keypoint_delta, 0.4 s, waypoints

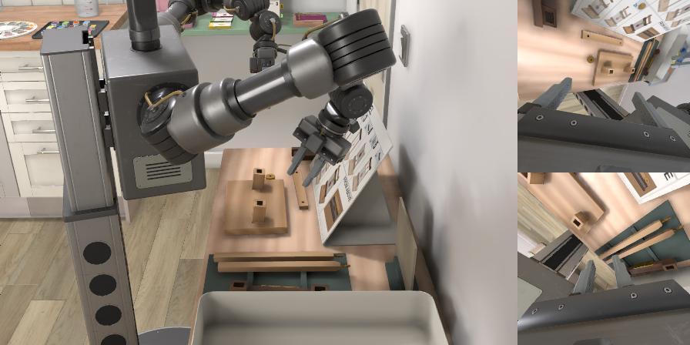R 71 647 1203, -48 88 3, 74 42 -53, 32. L 4 634 1632, -1 77 -64, 0 -64 -77, 110. Base. Camera 840, -1 47 88, 100 3 0

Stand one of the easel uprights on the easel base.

R499573463502497520448472476 L499500501502500499501501499 B500500500
